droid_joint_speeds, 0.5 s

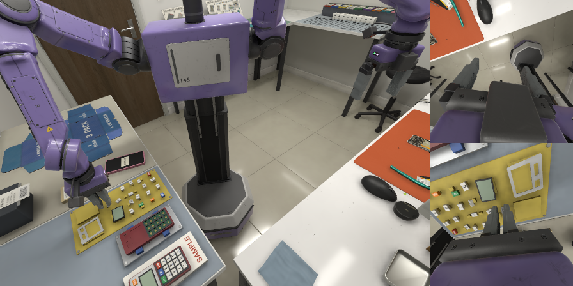R joints 143 33 0 114 119 40 -12, 438 -348 40, 0 0 -100, 41 -91 0, 13. L joints 157 -14 -53 117 51 -74 -43, 349 471 257, 0 0 -100, 0 -100 0, 94. Torso joints 778. Base. Camera 807 -6 559, -74 3 -67, 11 99 -7

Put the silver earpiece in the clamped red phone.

[-0.03, 0.01, 0.00, -0.01, -0.01, -0.02, 0.01, 0.87, 0.00, 0.00, 0.00, 0.00, 0.00, 0.00, 0.00, 0.00, 0.000, 0.000, 0.000, 0.000]
